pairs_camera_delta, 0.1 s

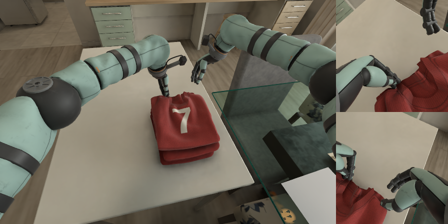R 110 -124 596, -32 90 29, -21 -37 90, 26, tips 13 20 104, 18 58 105, 4 59 105. L -6 -72 601, 24 85 46, 22 42 -88, 0, tips 12 -42 104, 18 -38 104, 3 -38 105. Base. Head -8 38. Camera 503, 3 -63 -77

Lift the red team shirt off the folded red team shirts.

R: position x=+0 y=+0 z=+0 grip=+1 thumb thumb_x=+0 thumb_y=-1 thumb_z=+0 index index_x=+0 index_y=+0 index_z=+0 middle middle_x=+0 middle_y=+0 middle_z=+0 | L: position x=+0 y=-4 z=-4 rotation rx=+0.4 ry=+0.0 rz=-0.7 thumb thumb_x=+1 thumb_y=+15 thumb_z=+1 index index_x=+1 index_y=-15 index_z=+2 middle middle_x=+0 middle_y=-18 middle_z=+1 | base forward=+0 left=+0 turn_left=+0.0
